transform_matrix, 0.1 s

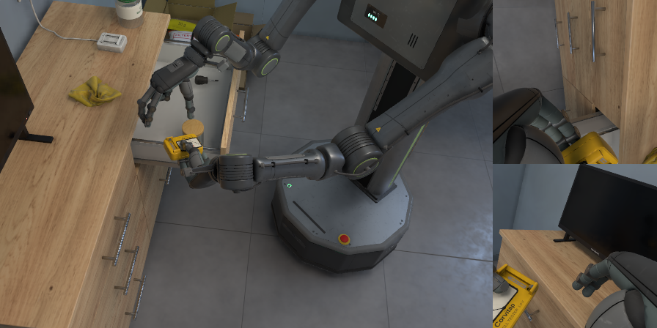R 678 -248 929, 26 19 -95, 95 -23 22, 109, tips 18 -7 148, 28 119 149, 7 119 149, -12 48 78, -25 47 71. L 707 -137 914, -19 -97 -14, -21 -10 97, 20, tips 18 -36 148, 25 -74 149, 5 -74 149, -14 -73 145, -33 -72 130. Camera 1109 498 1863, -43 -43 -80, -77 64 7
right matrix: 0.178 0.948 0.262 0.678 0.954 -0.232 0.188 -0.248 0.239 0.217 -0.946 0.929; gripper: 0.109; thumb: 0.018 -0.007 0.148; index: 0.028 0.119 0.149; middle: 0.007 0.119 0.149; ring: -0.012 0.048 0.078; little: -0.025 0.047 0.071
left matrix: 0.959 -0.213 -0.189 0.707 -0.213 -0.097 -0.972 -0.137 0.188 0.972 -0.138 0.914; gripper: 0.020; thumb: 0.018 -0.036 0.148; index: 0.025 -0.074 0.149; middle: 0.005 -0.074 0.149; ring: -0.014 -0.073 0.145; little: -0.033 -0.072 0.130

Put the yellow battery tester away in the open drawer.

right matrix: 0.169 0.953 0.253 0.685 0.957 -0.220 0.191 -0.199 0.238 0.209 -0.949 0.924; index: 0.028 0.118 0.149; little: -0.026 0.047 0.070
left matrix: 0.959 -0.213 -0.188 0.707 -0.213 -0.097 -0.972 -0.137 0.189 0.972 -0.138 0.914; gripper: 0.005; thumb: 0.017 -0.062 0.139; index: 0.024 -0.057 0.143; middle: 0.006 -0.067 0.147; ring: -0.015 -0.069 0.143; little: -0.032 -0.071 0.129
